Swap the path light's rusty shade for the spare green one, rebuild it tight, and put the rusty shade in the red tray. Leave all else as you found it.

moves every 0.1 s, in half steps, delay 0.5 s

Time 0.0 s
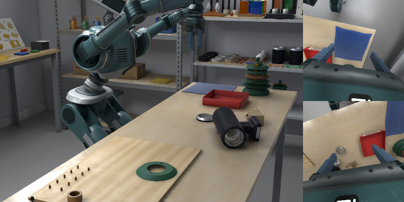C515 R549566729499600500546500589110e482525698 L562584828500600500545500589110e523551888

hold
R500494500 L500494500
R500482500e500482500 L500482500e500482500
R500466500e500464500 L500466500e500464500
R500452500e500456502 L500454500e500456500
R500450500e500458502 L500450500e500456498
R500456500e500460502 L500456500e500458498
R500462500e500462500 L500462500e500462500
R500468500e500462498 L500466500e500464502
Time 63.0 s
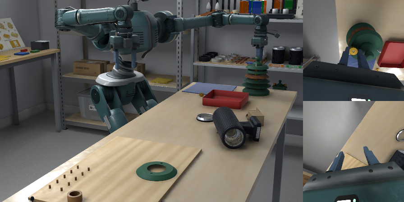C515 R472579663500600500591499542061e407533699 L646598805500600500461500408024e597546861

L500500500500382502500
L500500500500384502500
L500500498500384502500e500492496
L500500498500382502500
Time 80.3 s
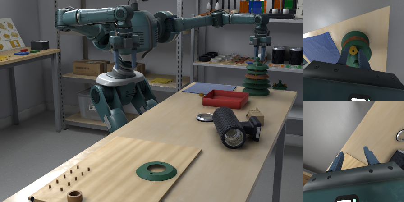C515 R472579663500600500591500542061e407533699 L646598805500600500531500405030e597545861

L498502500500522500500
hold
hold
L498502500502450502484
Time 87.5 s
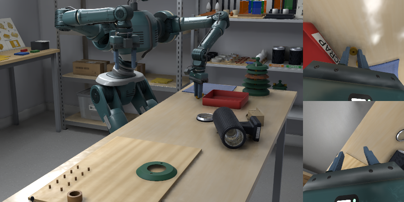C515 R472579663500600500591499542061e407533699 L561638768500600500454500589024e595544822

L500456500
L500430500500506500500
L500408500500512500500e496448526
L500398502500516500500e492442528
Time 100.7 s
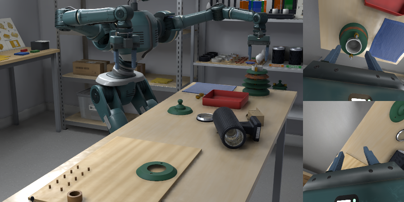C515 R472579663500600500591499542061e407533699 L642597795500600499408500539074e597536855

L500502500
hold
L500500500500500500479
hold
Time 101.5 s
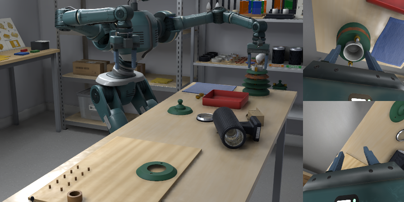C515 R472579663500600500591500542061e407533699 L642606795500600500408500539074e598539855

L500496500500500500496
L500482500
L500462500
L500442500e494474500
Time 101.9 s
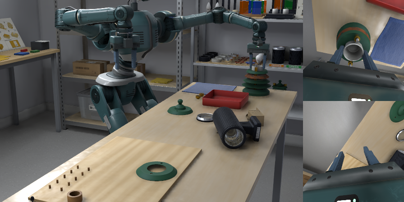C515 R472579663500600500591500542061e407533699 L642606795500600500408500539056e598539855

L500430500
L500424500
L498424500
L498426500502500500500
L500426500
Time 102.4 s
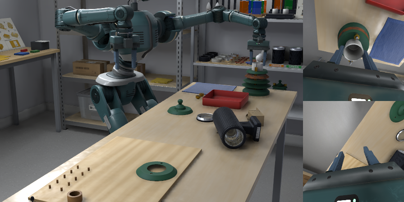C515 R472579663500600500591500542061e407533699 L642596795500600499408500539056e597536855

L500426500e491468485
L496430496
L476446473500502500500
L451468445500504500500
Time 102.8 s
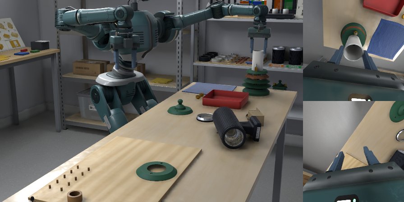C515 R472579663500600500591500542061e407533699 L641582795500600500408500539056e595531854

L436486428
L428496422500504500500e492482463
L426502422e490482457
L428502422500502500500e491486453
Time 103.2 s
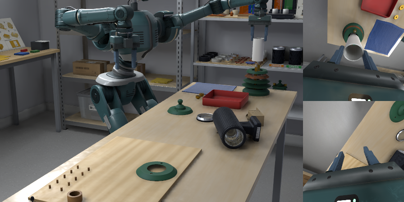C515 R472579663500600500591500542061e407533699 L638566791500600500408500540056e594525850

L428500422500504500500e489486447
L428500422e485486443
L429500420498504502500e484490439
L429500420e480492435
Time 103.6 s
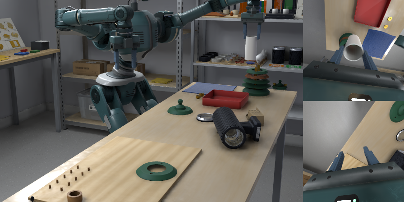C515 R472579663500600500591500542061e407533699 L624565776500600500409500542056e592521842

L428500422500502500500e474492432
L428500422500504500500e470496430
L427500420500504500500e466498426
L428502422500504500500e460502426
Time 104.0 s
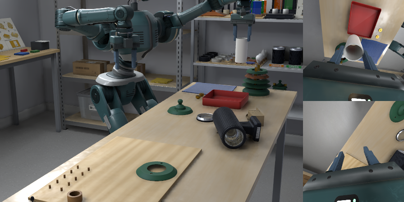C515 R472579663500600500591500542061e407533699 L608565758500600500410500544056e589518829

L429504420e454506425
L430510422498504500500e452510425
L432522424498504500500
L436540428500504500500
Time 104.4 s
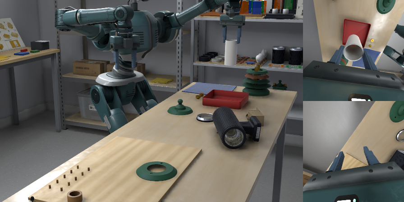C515 R472579663500600500591500542061e407533699 L592565740500600501411500546056e582517813

L447562441500506500500
L459580454
L476592471498504500500e492540473
L487602485e505540486
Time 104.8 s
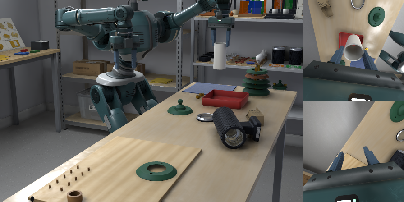C515 R472579663500600500591500542061e407533699 L577568722500600500413500549056e571520796

L494604494500504500500e510544495
L500602498500504500500e510546493
L500590500
L500570500
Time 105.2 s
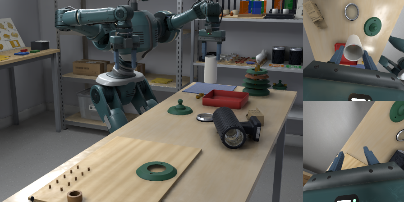C515 R472579663500600500591500542061e407533699 L568585712500600500415500552056e565529786

L500546502
L500526500
hold
L500502500
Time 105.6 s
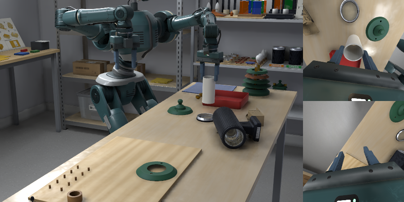C515 R472579663500600500591500542061e407533699 L567607711500600500416500554056e567539784

hold
hold
L500504500
L500508500
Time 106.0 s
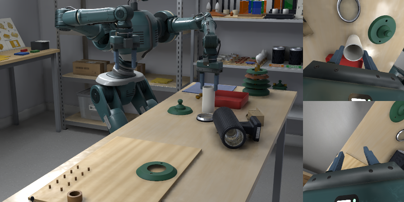C515 R472579663500600500591500542061e407533699 L567614711500600500416500554056e568543784

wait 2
L500506500500500500518
L500504500
hold
L500492500
L500474500
L502452500
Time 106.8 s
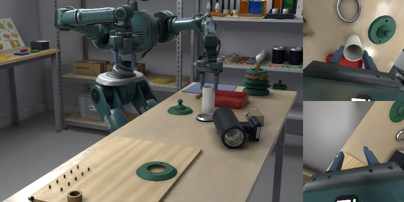C515 R472579663500600500591499542061e407533699 L567614711501600500416501554062e568543784

L506426506e499456510
L513410515500498500500
L534420536502494500500
L555442557502494500500
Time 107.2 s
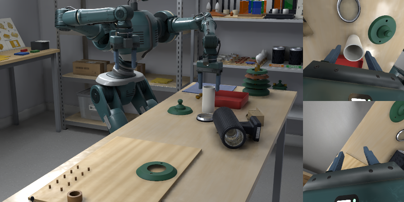C515 R472579663500600500591500542061e407533699 L567611711500600500416501554074e568542784

L568470570500494500500
L572490574e554478573
L574498576500496502500e548482573
L574500576
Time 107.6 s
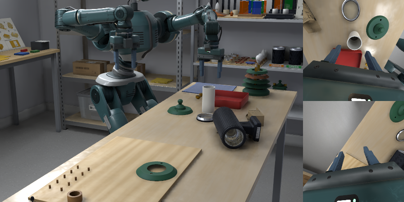C515 R472579663500600500591499542061e407533699 L571595715501600500415501552074e571532789

L572500574502496500500
L576500577502494498500
L574500574500496500500
L574500574500496500500e522498567
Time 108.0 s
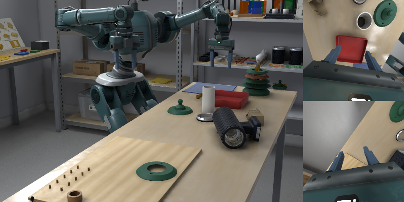C515 R472579663500600500591499542061e407533699 L588591733500600499413500549074e583527806

L574500576500496500500
L572498574500496500500
L574500576502494500500
L576500577
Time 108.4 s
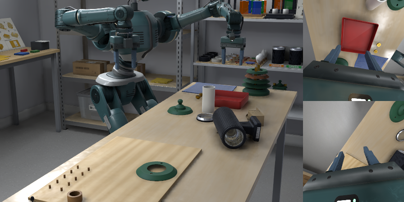C515 R472579663500600500591499542061e407533699 L604591750500600500411500546074e591527822

L574500574500496498500e507508550
L570502572500496498500e503506544
L562514566500496500500e506514534
L553528553500496500500e504516526
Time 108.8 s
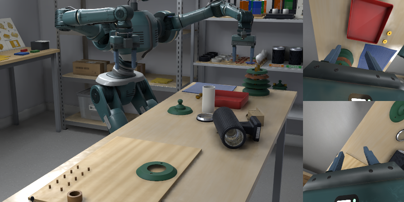C515 R472579663500600500591499542061e407533699 L619591766500600500410500543074e595529836

L530522530e503510512
L510506509e502506502
L500500500
hold
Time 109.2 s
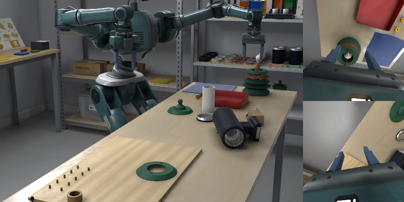C515 R472578663500600500591499542061e407533699 L635593783500600500408500540074e596531846

L500500498500498500460
L500500498500498500460
L500500500500500500460
L500500500500500500463
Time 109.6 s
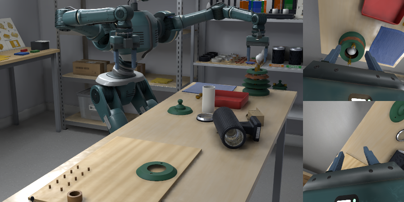C515 R472579663500600500591500542061e407533699 L638595786500600500408500540074e597533848

hold
hold
hold
hold
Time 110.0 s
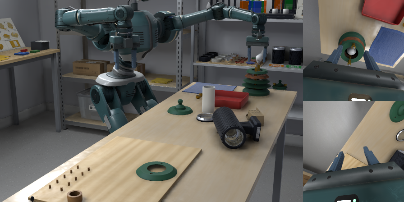C515 R472579663500600500591500542061e407533699 L638595786500600500408500539056e597533848

L500504500
L500526500
L500550500
L500548500
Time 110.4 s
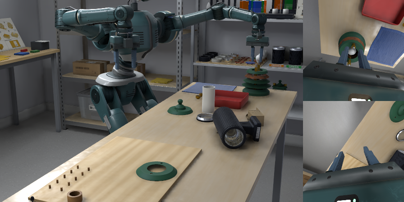C515 R472579663500600500591500542061e407533699 L638595786500600500408500539028e597533848

L498532500
L498514500
hold
hold
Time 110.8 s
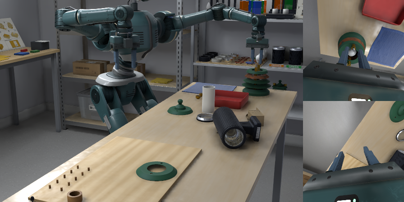C515 R472579663500600500591500542061e407533699 L638602786500600500408500539028e597535847

hold
hold
L500500500500500500472
hold
